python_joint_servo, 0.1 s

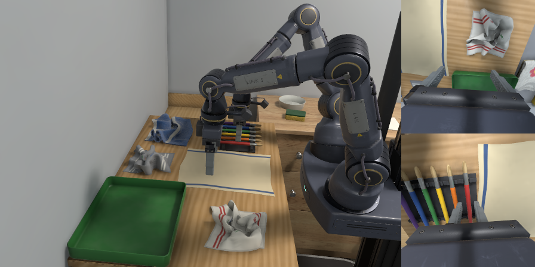R joints -9 27 3 112 -29 49 32, 414 -162 57, 0 0 -100, 1 100 0, 28. L joints -7 24 -1 88 -21 72 13, 486 224 174, 0 0 -100, 0 100 0, 110. Torso joints 485. Base. Camera 418 1105 706, 10 -88 -46, -99 -13 2
right.servo_j([-0.149, 0.471, 0.047, 1.955, -0.501, 0.849, 0.560])
right.gripper.move(0.028)
left.servo_j([-0.124, 0.412, -0.016, 1.528, -0.359, 1.261, 0.231])
left.gripper.move(0.110)
torso.move(0.485)
base.move(0.000, 0.000, 0.000)

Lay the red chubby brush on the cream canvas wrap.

right.servo_j([-0.147, 0.475, 0.045, 1.958, -0.504, 0.841, 0.560])
